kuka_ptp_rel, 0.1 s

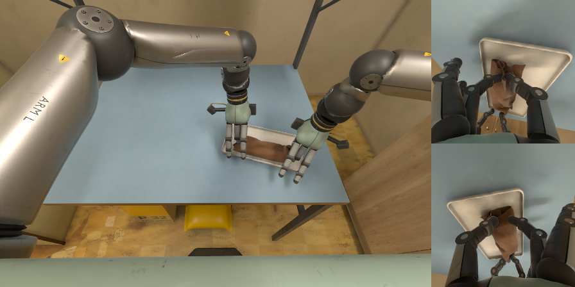R joints 107 58 -116 119 -67 5 -7, 460 -253 46, 3 16 -99, -92 38 3, 16, tips 0 -18 145, 23 101 131, 0 16 147, -23 103 129. L joints 100 -6 -116 65 -65 37 -31, 519 -91 41, -26 -14 -95, 93 -28 -22, 0, tips 0 11 143, 23 -78 145, 0 -6 144, -23 -77 145. Torso joints 681. Base. Camera 128 -3 576, 57 0 -82, -1 -100 0

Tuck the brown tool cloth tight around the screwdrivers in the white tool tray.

R: PTP_REL {A1 -0.23, A2 -0.95, A3 -0.04, A4 -0.40, A5 -0.37, A6 -0.07, A7 0.69}
R: GRIP(16.8)
